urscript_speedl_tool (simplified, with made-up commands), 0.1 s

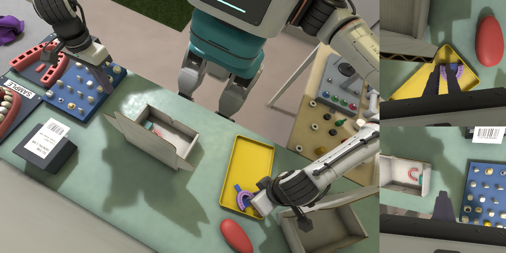R -203 571 372, 17 98 -11, -85 20 49, 0. L 274 701 63, 0 100 0, -80 0 -60, 17. Camera 1541, 8 91 40, 100 -9 0

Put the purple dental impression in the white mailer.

right: speedl(in_tool([0.000, 0.000, 0.000, 0.00, 0.00, 0.00]), a=5)
right: rq_move(255)
left: speedl(in_tool([-0.001, 0.001, -0.052, 0.00, 0.00, 0.00]), a=5)
left: rq_move(227)
